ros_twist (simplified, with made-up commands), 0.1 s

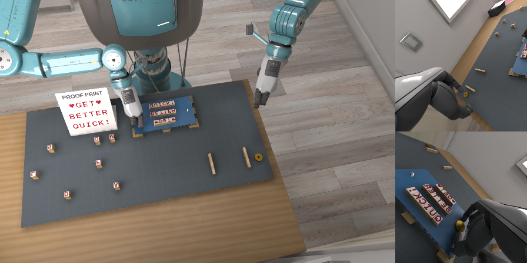R 398 -89 30, 0 -1 -100, 99 11 0, 17, tips 16 25 107, 18 69 108, 6 44 71. L 480 270 185, 0 0 -100, -91 41 0, 22, tips 15 -21 124, 15 -73 125, 6 -43 74. Base. Camera 868 -30 876, -41 14 -90, 22 97 5

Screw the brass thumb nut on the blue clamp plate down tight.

right_twist: {linear: {x: 0.000, y: 0.000, z: 0.000}, angular: {x: 0.00, y: 0.00, z: 0.00}}
right_gripper: {position: 0.012}
right_thumb: {thumb_x: 0.008, thumb_y: 0.049, thumb_z: 0.000}
right_index: {index_x: -0.005, index_y: -0.050, index_z: -0.001}
right_middle: {middle_x: 0.000, middle_y: -0.002, middle_z: 0.033}
left_twist: {linear: {x: 0.000, y: 0.000, z: 0.000}, angular: {x: 0.00, y: 0.00, z: 0.00}}
left_gripper: {position: 0.022}
left_thumb: {thumb_x: 0.000, thumb_y: 0.000, thumb_z: 0.000}
left_index: {index_x: 0.000, index_y: 0.000, index_z: 0.000}
left_middle: {middle_x: 0.000, middle_y: 0.000, middle_z: 0.000}
cmd_vel: {linear: {x: 0.000, y: 0.000}, angular: {z: 0.00}}
